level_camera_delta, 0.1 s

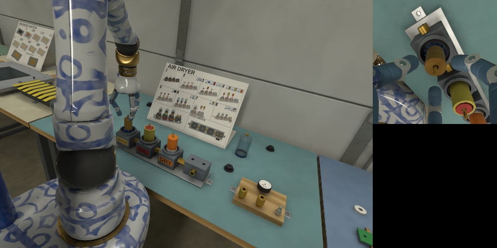R -174 367 695, 0 100 0, 100 0 2, 44, tips 0 -30 147, 26 15 147, -26 15 147. Base. Camera 510, 6 48 87, 99 -13 0

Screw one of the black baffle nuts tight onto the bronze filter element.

R500497500500500500501t500500500i500500500m500500500 B500500500
